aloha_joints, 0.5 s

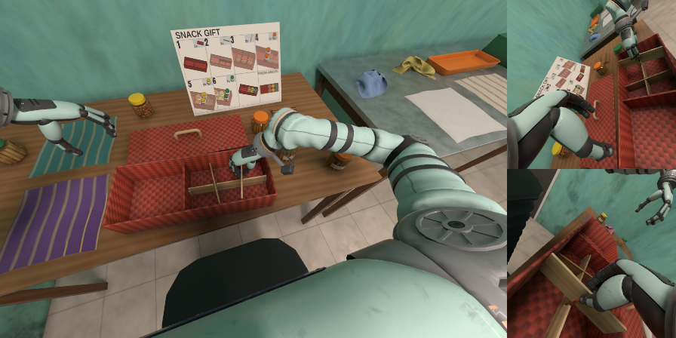R joints 47 56 -46 128 91 -71 15, 377 -78 101, 2 6 -100, 23 97 6, 0, tips 13 34 104, 19 45 105, 4 45 105. L joints 51 72 -19 118 121 -92 25, 451 220 252, 0 0 -100, -57 82 0, 56, tips 13 -5 104, 18 -74 106, 3 -73 105. Torso joints 234. Base. Head -17 52. Camera 134 -22 542, 48 -18 -86, -29 -96 4
[0.883, 1.255, -0.325, 2.065, 2.103, -1.602, 0.429, 0.69, 0.013, -0.005, 0.104, 0.018, -0.074, 0.106, 0.003, -0.073, 0.105, 0.828, 0.971, -0.805, 2.234, 1.586, -1.232, 0.253, 0.00, 0.013, 0.034, 0.104, 0.019, 0.045, 0.105, 0.004, 0.045, 0.105, 0.234, 0.000, 0.000, 0.000, -0.300, 0.902]

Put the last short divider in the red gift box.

[0.882, 1.255, -0.325, 2.066, 2.104, -1.602, 0.429, 0.69, 0.013, -0.006, 0.104, 0.018, -0.074, 0.105, 0.003, -0.074, 0.105, 0.846, 0.964, -0.814, 2.181, 1.703, -1.235, 0.078, 0.00, 0.014, 0.046, 0.100, 0.017, 0.037, 0.102, 0.004, 0.041, 0.102, 0.234, 0.000, 0.000, 0.000, -0.299, 0.902]
